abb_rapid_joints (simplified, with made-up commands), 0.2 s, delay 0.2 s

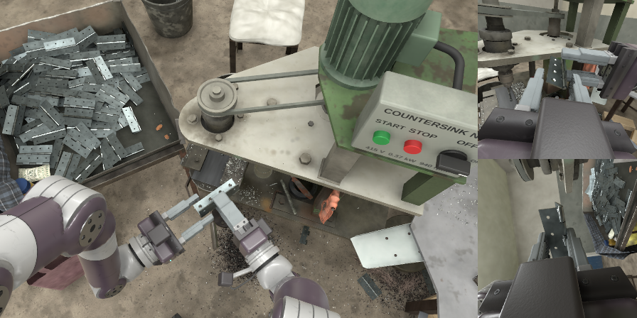R joints -16 81 20 70 -55 -87 98, 502 130 925, 32 95 3, 1 3 -100, 30. L joints 11 61 63 76 -31 -106 -14, 466 158 915, 95 -31 0, -31 -95 -8, 42. Torso joints 799. Camera 334 -25 1665, 33 22 -92, 56 -83 0
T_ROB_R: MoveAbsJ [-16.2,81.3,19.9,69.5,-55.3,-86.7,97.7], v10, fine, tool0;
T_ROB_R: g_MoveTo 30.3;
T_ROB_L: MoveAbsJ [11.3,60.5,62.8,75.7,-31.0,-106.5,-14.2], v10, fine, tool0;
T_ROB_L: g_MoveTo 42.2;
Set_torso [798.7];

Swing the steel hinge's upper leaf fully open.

T_ROB_R: MoveAbsJ [-16.2,81.3,19.9,69.6,-55.3,-86.7,97.7], v10, fine, tool0;
T_ROB_R: g_MoveTo 0.3;
T_ROB_L: MoveAbsJ [15.4,61.1,62.5,78.5,-35.8,-108.3,-17.2], v100, fine, tool0;
